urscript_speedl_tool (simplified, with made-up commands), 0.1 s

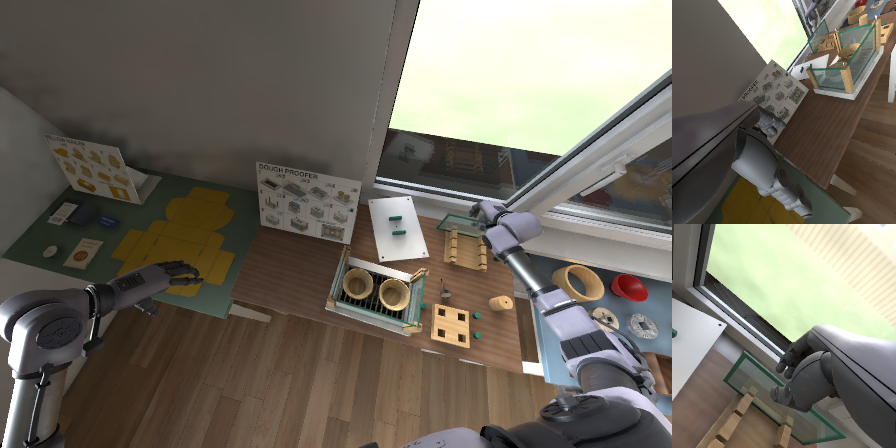R 519 742 398, 2 99 11, 14 -11 98, 20, tips 15 30 124, 22 64 126, 5 64 125, -11 40 66, -27 38 59. L -405 588 99, 0 100 0, -68 0 -73, 96, tips 15 12 123, 26 -105 124, 5 -106 125, -16 -106 122, -40 -102 103. Base. Head -17 63. Camera 1802, 0 89 45, 100 0 0

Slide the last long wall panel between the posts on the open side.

right: speedl(in_tool([-0.190, 0.072, 0.040, 0.05, 0.00, -0.01]), a=5)
right: rq_move(203)
right: set_thumb([0.000, 0.000, 0.000])
right: set_index([0.000, 0.000, 0.000])
right: set_middle([0.000, 0.000, 0.000])
right: set_ring([0.000, 0.000, 0.000])
right: set_little([0.000, 0.000, 0.000])
left: speedl(in_tool([0.000, 0.000, 0.000, 0.00, 0.00, 0.00]), a=5)
left: rq_move(0)
left: set_thumb([0.000, 0.000, 0.000])
left: set_index([0.000, 0.000, 0.000])
left: set_middle([0.000, 0.000, 0.000])
left: set_ring([0.000, 0.000, 0.000])
left: set_little([0.000, 0.000, 0.000])
set_base([0.000, 0.000, 0.00])
set_head([0.00, 0.00])
